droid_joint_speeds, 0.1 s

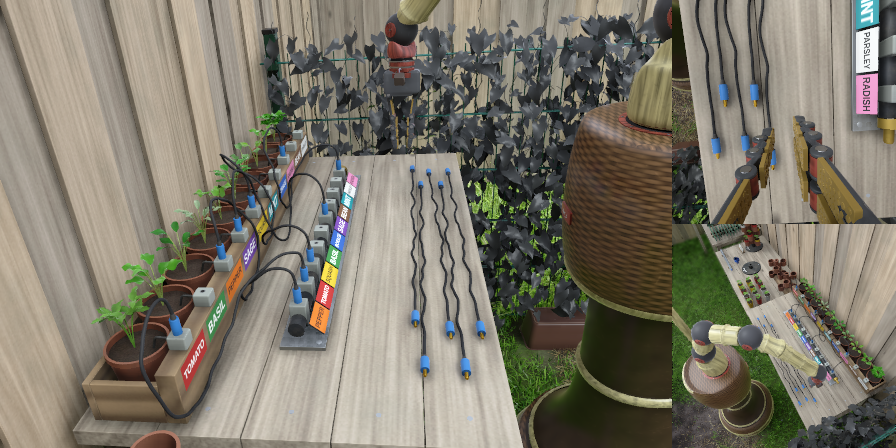R joints 38 24 51 61 8 48 48, 534 -361 116, 1 12 -99, 100 -3 1, 22. Torso joints 313. Base. Camera 524 1026 579, 13 -88 -45, -99 -11 -7

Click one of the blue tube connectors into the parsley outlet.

[0.10, 0.10, 0.11, -0.04, -0.45, -0.44, -0.40, 0.83, 0.000, 0.000, 0.000, 0.00]
